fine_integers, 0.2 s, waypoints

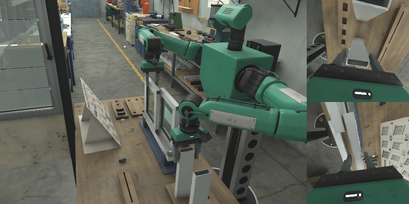R 459 -87 1120, 0 -1 -100, 100 0 0, 40. L 474 396 1020, 0 0 -100, 100 0 0, 72. Base. Camera 800 1012 1577, -27 -86 -44, -96 29 2
45854,-8713,111966,22164,22162,-4,4026,47356,39649,101989,22154,22222,1,7223,0,0,0

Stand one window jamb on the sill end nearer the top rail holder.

45870,-8716,111958,22176,22170,-8,4026,47386,39647,102013,22155,22229,-25,4623,6,-7,-4
